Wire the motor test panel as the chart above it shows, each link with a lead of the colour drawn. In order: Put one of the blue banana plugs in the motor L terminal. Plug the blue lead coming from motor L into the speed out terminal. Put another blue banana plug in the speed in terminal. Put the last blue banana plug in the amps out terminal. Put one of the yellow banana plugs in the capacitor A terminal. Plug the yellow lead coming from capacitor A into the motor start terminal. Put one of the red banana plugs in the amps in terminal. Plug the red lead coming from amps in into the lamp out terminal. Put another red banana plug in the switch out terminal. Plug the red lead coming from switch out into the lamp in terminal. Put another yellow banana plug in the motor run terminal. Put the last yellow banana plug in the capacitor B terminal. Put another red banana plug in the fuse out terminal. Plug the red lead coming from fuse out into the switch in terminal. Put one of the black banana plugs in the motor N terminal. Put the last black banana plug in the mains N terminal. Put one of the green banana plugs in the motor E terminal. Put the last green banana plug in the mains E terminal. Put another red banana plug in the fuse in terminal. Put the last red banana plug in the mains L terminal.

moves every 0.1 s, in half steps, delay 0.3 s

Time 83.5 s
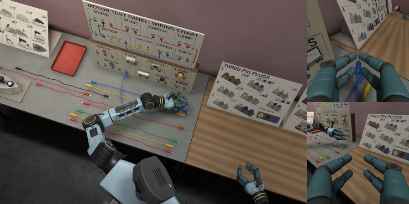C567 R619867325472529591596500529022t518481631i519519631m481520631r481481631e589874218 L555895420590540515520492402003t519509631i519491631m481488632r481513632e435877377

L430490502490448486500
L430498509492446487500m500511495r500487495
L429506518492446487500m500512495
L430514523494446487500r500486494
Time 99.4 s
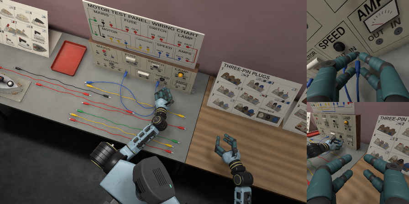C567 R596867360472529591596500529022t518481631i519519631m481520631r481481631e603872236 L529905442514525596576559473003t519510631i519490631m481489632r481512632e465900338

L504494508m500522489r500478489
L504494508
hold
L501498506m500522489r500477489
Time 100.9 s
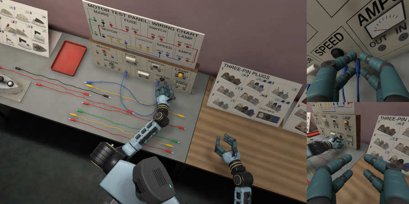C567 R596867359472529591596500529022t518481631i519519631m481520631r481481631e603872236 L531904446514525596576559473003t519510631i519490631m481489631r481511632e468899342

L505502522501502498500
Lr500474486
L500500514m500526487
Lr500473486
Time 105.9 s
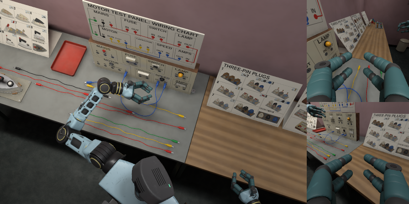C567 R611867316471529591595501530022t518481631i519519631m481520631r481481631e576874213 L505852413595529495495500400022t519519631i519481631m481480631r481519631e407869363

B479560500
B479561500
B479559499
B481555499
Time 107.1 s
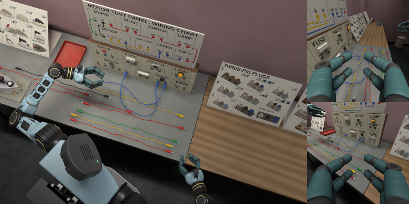C567 R551866335472530591596500530022t518481631i519519631m481520631r481481631e518874231 L445852433596529495495500400022t519519631i519481631m481480631r481519631e349869383

B537529561
B540532567
B539531567
B536528561
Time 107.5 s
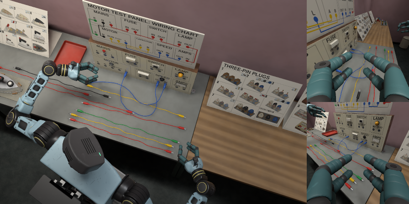C567 R549867354464529589593500538022t518481631i519519631m481520631r481481631e524874248 L435851442596529504504501400022t519519631i519481631m481480631r481519631e343869384

B530523550
B521516534
L502496494500500500500 B510508517
hold
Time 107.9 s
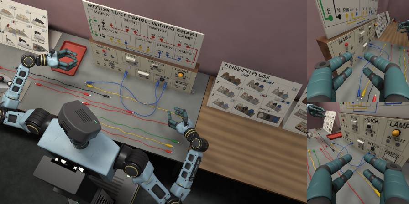C567 R535867397448530580584500555022t518481631i519519631m481520631r481481631e532874288 L407852462593529522523500403022t519519631i519481631m481480631r481519631e328869386

hold
L503498495
hold
hold
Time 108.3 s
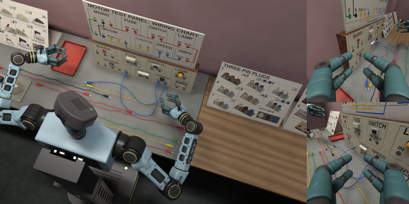C567 R528867411443530576580500560022t518481631i519519631m481520631r481481631e532874301 L396852467592529528529500404022t519519631i519481631m481480631r481519631e322869386

hold
hold
hold
hold
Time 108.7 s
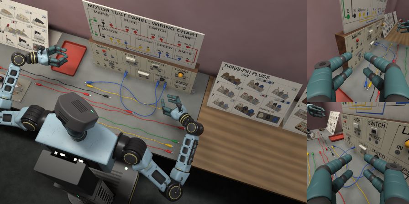C567 R529867410443530576580500560022t518481631i519519631m481520631r481481631e533874301 L396852467592529527529500404022t519519631i519481631m481480631r481519631e322869386

hold
R481502507
R461506515
R425514534
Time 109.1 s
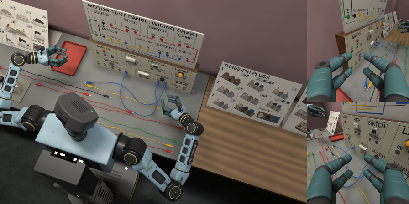C567 R529867410443530576580500560022t518481631i519519631m481520631r481481631e532874301 L396852466592529527529500404022t519519631i519481631m481480631r481519631e322869386

R393518549
R369524560500498500500
R357526564500494500500
R353526566500488500500
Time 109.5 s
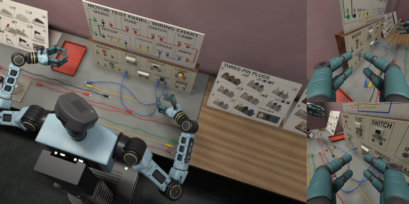C567 R521869414443530576580500560022t518481631i519519631m481520631r481481631e533874301 L397852466592529527529500404022t519519631i519481631m481480631r481519631e322869387

R355528567498484499500
R358530567497478498500
R359532565498474496500e490552635
R358532567498470496500e460566641
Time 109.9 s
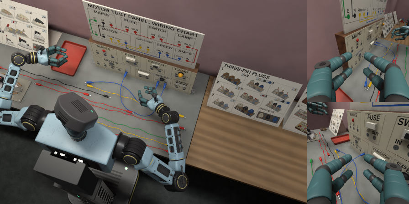C567 R497873426439530574577500564022t518481631i519519631m481520631r481481631e539873309 L396852466592529528529500404022t519519631i519481631m481480631r481519631e322869386

R356532566496466495500e439562644
R356534566496462495500
R357538564497458493500
R360542563497456493500
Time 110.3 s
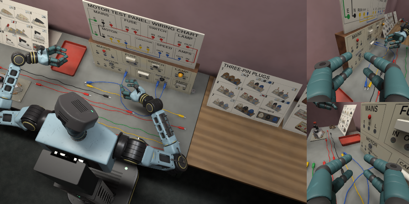C567 R472879438430532563567500574022t518481631i519519631m481520631r481481631e540880331 L396852467592529527529500404022t519519631i519481631m481480631r481519631e322869387

R363546563496454492500
R367554561497452491500
R373560558497452491500
R392568548498456492500
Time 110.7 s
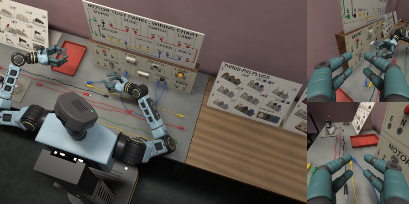C567 R447886449417536543546500589022t518481631i519519631m481520631r481481631e527887356 L396852467592529528529500404022t519519631i519481631m481480631r481519631e322869386

R411572537500462493500
R441564521501476496500
R466548509
R486528500
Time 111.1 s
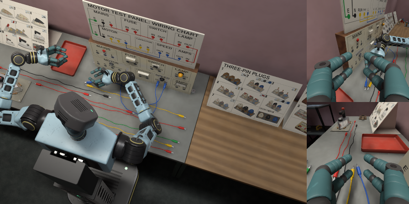C567 R426898459410541518520501598022t518481631i519519631m481520631r481481631e509883377 L396852467592529528529500404022t519519631i519481631m481480631r481519631e322869386

R496512499501500498500
hold
hold
hold
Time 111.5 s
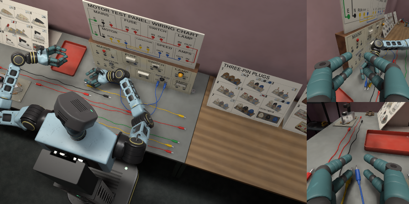C567 R420905461410542511512500599022t518481631i519519631m481520631r481481631e499880384 L396852467592529527529500404022t519519631i519481631m481480631r481519631e322869386

R501514498t500501500i500499500m500499500
R502526497t500506498i500491497m500491497r500507498
R502530497t500502500i500498500m500497500r500502500
R501524498t500507498i500489497m500489497r500510497
R501514506t500499501i500502501m500502501r500499501
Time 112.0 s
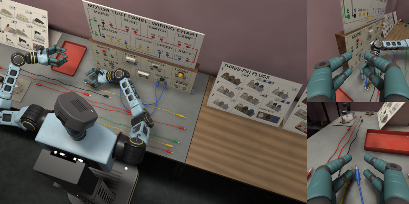C567 R420906461410542511512500599022t518481631i519519631m481520631r481481631e499880384 L396852467592529527529500404022t519519631i519481631m481480631r481519631e322869386

R501508510
R501504513
R500504512r500497501
R502506508t500499500
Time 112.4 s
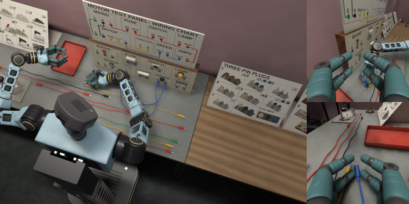C567 R420911461410542511512500599009t518486630i519512630m481512629r481487629e497880384 L396852467592529527529500404022t519519631i519481631m481480631r481519631e322869386

R501506503
hold
hold
Rt500505500i500496500m500496500r500504500
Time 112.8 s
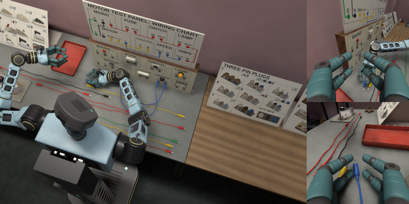C567 R420912464410542511512500599017t518484631i519516631m481517631r481483631e495878386 L396852467592529527529500404022t519519631i519481631m481480631r481519631e322869386

hold
Rt500505500i500496500r500504500
Rt500505500i500496500m500495500r500505500
Rt500505500i500496500m500495500r500505500
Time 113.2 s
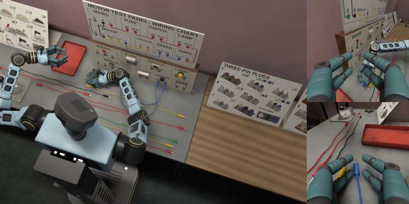C567 R420913464410542511512500599014t518485631i519515631m481516631r481484631e494878386 L396852467592529527529500404022t519519631i519481631m481480631r481519631e322869386

Rt500505500i500496500r500506500
Rt500505500i500496500m500500499r500501499
R501502498t500504500i500496500m500500499
Rt500497500i500501500m500497499r500505499
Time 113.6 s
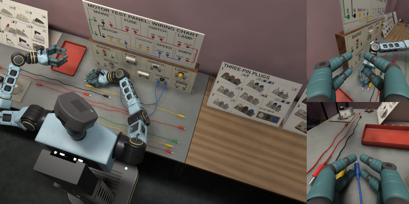C567 R420913464410542511512500599003t518491631i519511631m481512631r481486632e494878386 L396852466592529527529500404022t519519631i519481631m481480631r481519631e322869386

Ri500501500m500496500r500506499
Rr500507499
Rm500495500r500507499
Rm500495499r500508498
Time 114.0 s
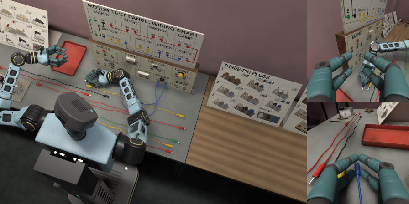C567 R420913464410542511512500599000t518493631i519509631m481513631r481486632e494878386 L396852467592529527529500404022t519519631i519481631m481480631r481519631e322869386

Rm500495499r500509498
Rm500494498r500509497
Rr500510497
R501500498m500493498r500510496
R505484496m500493497r500511496
R514464493503504499500r500511496
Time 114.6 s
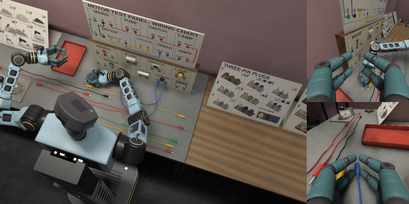C567 R420912464410542511512500599003t518490631i519510631m481512632r481487633e494878386 L396852466592529527529500404022t519519631i519481631m481480631r481519631e322869386

R538442482510518499500m500492497r500511496
R567434467516532501500r500512495
R591438452522544500500m500490496
R607448446524548499500
R617460443526552498500m500489496r500512495
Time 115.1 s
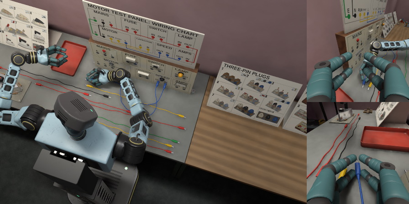C567 R422908463411543515515498599003t518490631i519510631m481513632r481488632e499880383 L396852467592529527529500404022t519519631i519481631m481480631r481519631e322869386

R619468442525552495500m500489495r500512494
R622476442524552492500m500488495r500513494
R625480441525552490500
R627486442525552488500m500487495r500513494
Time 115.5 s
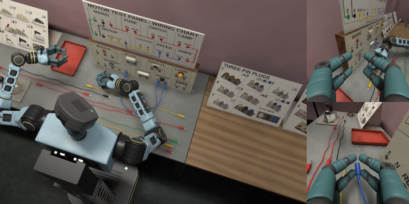C567 R440899456420540544542485589003t518490631i519510631m481513632r481489632e518888364 L396852466592529527529500404022t519519631i519481631m481480631r481519631e322869386

R627490445523554484500m500487494
R628494448521554483500m500486494r500514494
R628498450519554482500
R629502453518556480500m500485494
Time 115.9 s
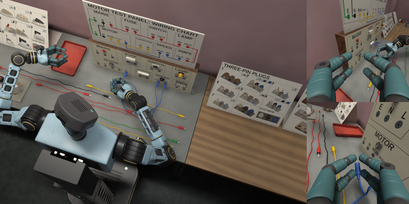C567 R462895447441536572566470569003t518490631i519510631m481513632r481489632e528889340 L396852467592529527529500404022t519519631i519481631m481480631r481519631e322869386

R630504456517556478500r500514493
R632508460514558476500m500484493r500515493
R633512461512558474500
R633514465509560475500
